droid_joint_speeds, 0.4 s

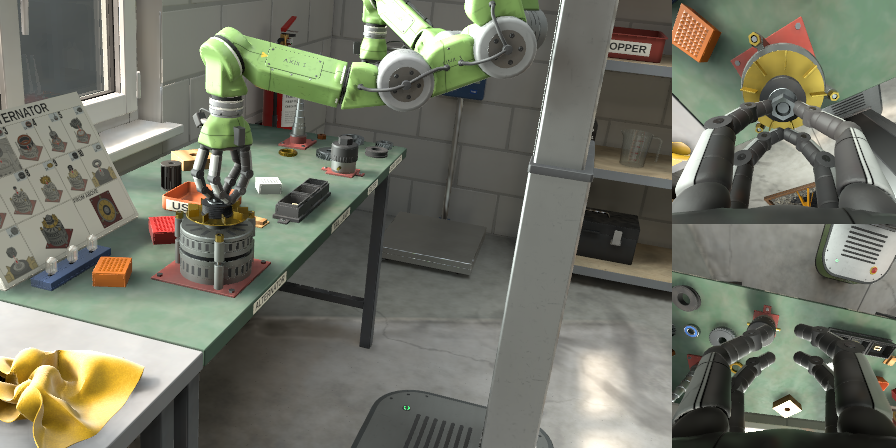R joints 34 -23 76 62 115 153 -22, 397 -412 242, 0 0 -100, -24 97 0, 23, tips 18 -19 146, 18 20 147, -18 19 146, -18 -19 147. L joints 17 -25 78 46 43 -124 88, 458 312 165, 0 0 -100, -47 -88 0, 18, tips 18 16 146, 18 -18 146, -18 -5 146, -18 5 146. Torso joints 779. Base. Camera -118 1477 614, 27 -89 -36, -94 -32 8

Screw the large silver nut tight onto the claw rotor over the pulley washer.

[0.00, 0.00, 0.00, 0.00, 0.00, 0.00, 0.00, 0.82, 0.000, 0.000, 0.000, 0.000, 0.000, 0.000, 0.000, 0.000, 0.000, 0.000, 0.000, 0.000, 0.03, 0.27, -0.32, 0.13, 0.09, -0.15, -2.08, 0.98, 0.000, 0.000, 0.000, 0.000, 0.000, 0.000, 0.000, 0.000, 0.000, 0.000, 0.000, 0.000, 0.000, 0.000, 0.000, 0.000]
